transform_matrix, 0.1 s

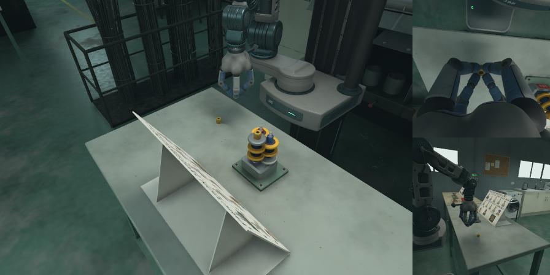R 313 -65 964, 0 0 -100, 64 77 0, 14, tips 0 -16 156, 16 0 156, 0 16 156, -17 0 156. Base. Camera 894 598 1503, -41 -64 -65, -80 59 -6
matrix: -0.771 0.637 0.000 0.313 0.637 0.771 0.004 -0.065 0.002 0.003 -1.000 0.964; gripper: 0.014; thumb: 0.000 -0.016 0.156; index: 0.016 0.000 0.156; middle: 0.000 0.016 0.156; ring: -0.017 0.000 0.156
base: 0.000 0.000 0.000

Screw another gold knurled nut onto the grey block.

matrix: -0.917 0.400 -0.001 0.326 0.400 0.917 0.004 -0.040 0.002 0.003 -1.000 0.977; gripper: 0.000; thumb: 0.000 0.000 0.147; index: -0.010 0.000 0.139; middle: 0.000 -0.008 0.141; ring: 0.008 0.000 0.140
